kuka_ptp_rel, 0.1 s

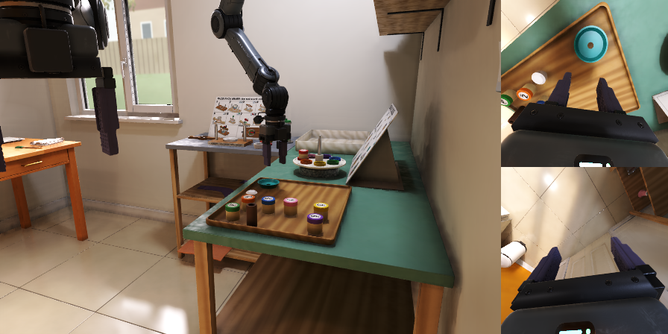R joints 6 2 21 93 -2 -99 -19, 442 -400 306, 0 0 -100, 0 100 0, 94. L joints -48 9 1 99 -11 -50 1, 71 289 111, 0 0 -100, 23 97 0, 49. Torso joints 777. Base. Camera 834 -465 374, -74 62 -26, 65 76 -2

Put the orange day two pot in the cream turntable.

L: PTP_REL {A1 1.71, A2 -0.25, A3 -3.76, A4 -0.80, A5 4.13, A6 -0.97, A7 -1.32}
L: GRIP(50.4)
